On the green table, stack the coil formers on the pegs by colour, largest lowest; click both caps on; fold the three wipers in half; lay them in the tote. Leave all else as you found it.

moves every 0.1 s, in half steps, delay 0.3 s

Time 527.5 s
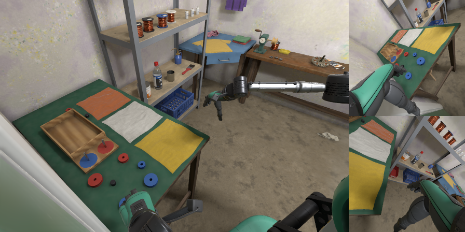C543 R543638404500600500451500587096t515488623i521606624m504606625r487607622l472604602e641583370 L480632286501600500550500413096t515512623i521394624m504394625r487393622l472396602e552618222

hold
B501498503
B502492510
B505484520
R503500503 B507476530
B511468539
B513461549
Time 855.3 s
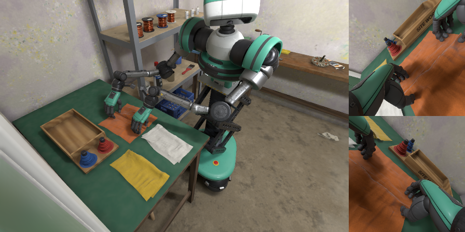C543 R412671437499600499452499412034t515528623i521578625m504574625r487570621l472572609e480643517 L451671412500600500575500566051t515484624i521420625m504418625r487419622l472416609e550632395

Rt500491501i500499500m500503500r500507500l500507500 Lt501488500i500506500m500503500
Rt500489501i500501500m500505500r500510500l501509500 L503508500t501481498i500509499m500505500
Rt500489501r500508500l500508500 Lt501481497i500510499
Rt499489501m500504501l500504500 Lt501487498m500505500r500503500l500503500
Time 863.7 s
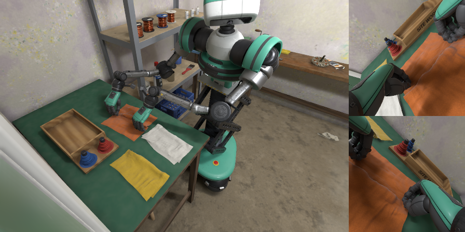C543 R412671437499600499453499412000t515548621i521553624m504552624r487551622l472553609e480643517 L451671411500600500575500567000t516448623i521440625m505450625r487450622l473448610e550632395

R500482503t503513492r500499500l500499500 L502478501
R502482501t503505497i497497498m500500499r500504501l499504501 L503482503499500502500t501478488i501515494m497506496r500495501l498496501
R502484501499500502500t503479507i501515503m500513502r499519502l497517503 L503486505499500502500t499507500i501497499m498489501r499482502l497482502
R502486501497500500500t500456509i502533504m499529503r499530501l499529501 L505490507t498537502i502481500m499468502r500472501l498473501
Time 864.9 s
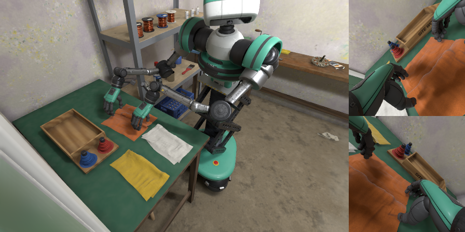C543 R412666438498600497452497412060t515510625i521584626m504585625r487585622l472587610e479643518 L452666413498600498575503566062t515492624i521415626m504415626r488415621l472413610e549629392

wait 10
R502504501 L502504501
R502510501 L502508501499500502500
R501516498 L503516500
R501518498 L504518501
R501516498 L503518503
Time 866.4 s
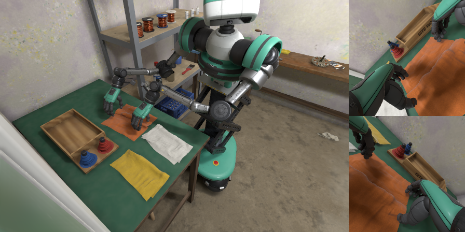C543 R412666438498600497453497412061t515509625i521585626m504585625r487586622l472588609e479643518 L453666413498600498575503566063t515492625i521415626m504415625r487414622l472412609e549629393

R500512500 L502512501499502502500
R500506500 L502506501
hold
L500500500
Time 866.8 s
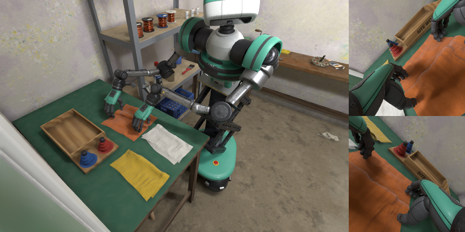C543 R412670438498600497453497412061t515509625i521585626m504585625r487586622l472588609e480643518 L453670413497600498575504566063t515492625i521415626m504415625r487414622l472412609e550630393

hold
R500500500
R500504500 L500502500
R500506500 L500504500
R500508500 L500508500
R502508501 L500508500
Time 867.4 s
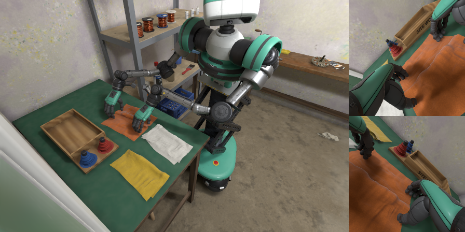C543 R412670438498600497453497412061t515509625i521585626m504585625r487586622l472588609e481643518 L453670413497600497575504566063t515492625i521415626m504415625r487414622l472412609e551631393

L500510500
R500508500
Lt501499500
R500510500
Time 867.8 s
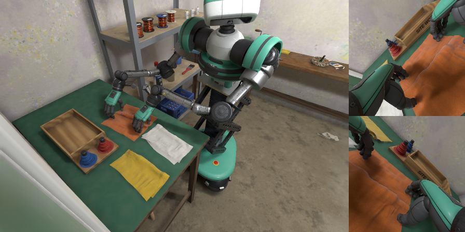C543 R412671438498600497452497412062t515509625i521585626m504585625r487586622l472588609e481643518 L453671413497600497575504566062t515492625i521415626m504415625r487414622l472412609e551631393

L500508500
R499508502t501499500
hold
R499508502497502500500t501502500i500498500m500497500r500498500l500498500 Lt501497500i500502500m500503500r500503500l500502500
Rt500505500i499499500m500499500r500495500l500494500 Lt501495500m500501500r500506500l500506500
Rt501514500i499495500m500497500l500495500 Lt501485499i500507499m500504499
Rt500503500i500499500m500499500r500498500l500499500 Lt501497500i500501500m500501500r500502500l500501500
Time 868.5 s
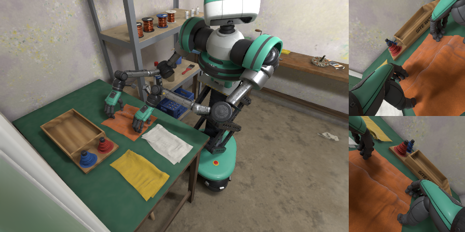C543 R412671438498600498453497412062t515509624i521585626m504585625r487586622l472588609e480643518 L453671414497600498575504566062t514492624i521415626m504415625r487414622l472412609e551631393

R498510499t501512499i500495499m500496499r500497500l500498500 Lt502487500i500505500m500504500r500503500l500503500
Rt500499500i500498500m500498500r500499500l500499500 Lt501500500i500501500m500502500r500501500l500500499
Rt501509500i500496500m500498500r500496500l500496500 Lt502492500i500504500r500504500l500504500
Rt502521497i500491499m500496499r500496500l500496500 L497510495t502481498i500508499m500504499r500504500l500504500
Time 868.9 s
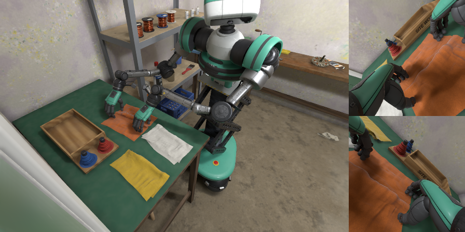C543 R412671438498600497452497413056t515511624i521582626m504583625r487581622l472582609e481644518 L453671414497600498575504566055t514489624i521420625m504418625r487420622l472418610e551631393

R498508499t501503500i500499500m499500500r500500499l500500499 Lt501496500i500501500m500501500r500501500l500501500
Rt501513499i500496499m500497500r500496500l500497500 L498508496t502488499i500504500m500503500r500504500l500504500
R498508496t500499501i500502501r500500499l500501500 Lt502499500i500498500r500499500l500499500
Rt500504500i500499500m500500501r500495500l500496500 Lt502494500i500502500m500501500r500504500l500504500
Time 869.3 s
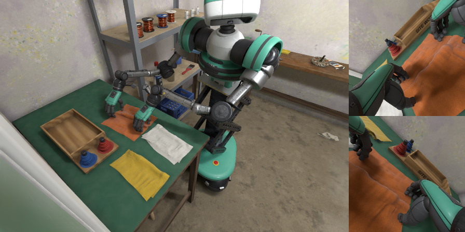C543 R412671438499600497452497413051t515512624i521576625m504579625r487577622l472579609e481644518 L453671414497600498575504566051t514489624i521424625m504421625r488423622l472422609e551631393

Rt501510499i500497500m499500500l500496500 Lt501499500i500497500r500498500l500498500
R498510499t501503500i500501500m500499500r500502500l500502500 L498510496t501492500i500503500m500501500r500504500l500503500
Rt501503500r500504500 Lt502485499i500506500m500503500l500503500
Rt501503500 Lt502479497i500509498m500504499
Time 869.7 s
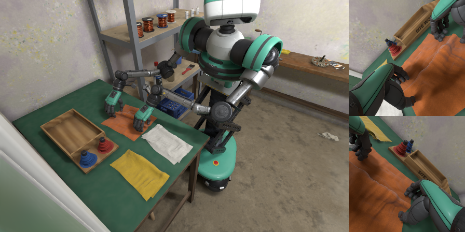C543 R412671438498600497452496413047t514514624i521575625m504577625r487575621l472577609e481644518 L453671414497600498575504566048t514487624i521426625m504423625r487425622l472423609e551631393

Rt501504500 Lt501496500i500495500m500499500r500495500l500495500
Ri500501500 Lt501500500i500492501m500498501
Rt501505500 L497508495l500496500
Rt501503500i500497500m500498500r500497500l500497500 Lt501498500i500501500m500502500r500502500l500502500
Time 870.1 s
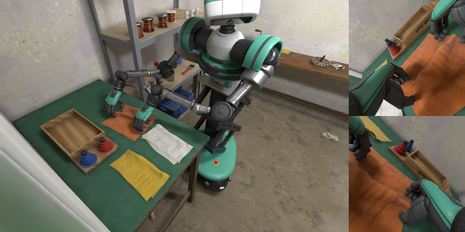C543 R412671438498600497452496413046t515515624i521575625m504576625r487577621l472579609e481644518 L453671414497600498575504566039t514482624i521432625m504426625r488429622l472427609e551631393

Rt501505500i500498500m500499500r500494500l500494500 Lt501496500m500501500r500506500l500506500
R498508499t501511499i500495500m500498500 Lt501490499i500505499m500502499
Rt500506500i500499500m500498500r500499500l500499500 Lt501499500i501500500m500501500r500501500l500501500
Rt501508499i500497499r500497500l500497500 Lt501492499i500503500m500502500r500503500l500503500
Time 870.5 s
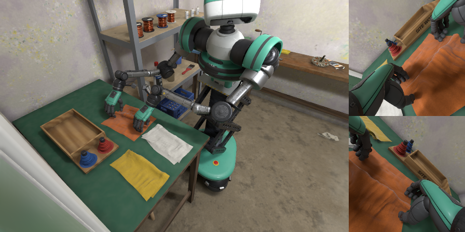C543 R412671438498600497452497413046t515514624i521576625m504576625r487576621l472578609e481644518 L453671414497600498575504566043t514482624i521424625m504424625r487424622l472422609e551631393

Rt500501500i500501500r500502500l500502500 L498508496t501501501i500499501r500498500l500498500
Rt501509499i500496500m500499500r500497500l501496500 Lt501493500i500502500r500502500l500502500
Rt501517497i500493499m500497499r500497500 Lt501499500i500501500r500498500l500498500
Rt502524496i500490498m500496499r500496500 Lt501498500i500499500r500498500l501498500
R498506499t501505500i500499500m500499500r500501500l500501500 Lt501497500
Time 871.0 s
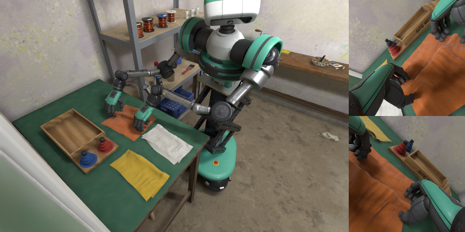C543 R412671438498600497452497413042t515515624i521571625m504573625r487571621l472573609e481644518 L453671414497600498575504566039t514481624i521428625m504427625r487429622l472427609e551631393

Ri500505501m500500501l500503500 L500508497t501496500i500501500m500502500r500502500l500502500
R498506499t500493502 Lt501496500m500501500r500506500l500506500
Rt500493502r500501500l500501500 L500506497t501490499i500505500m500502500
R500508500t499493502 Lt501495500i500501500r500499500l500499500
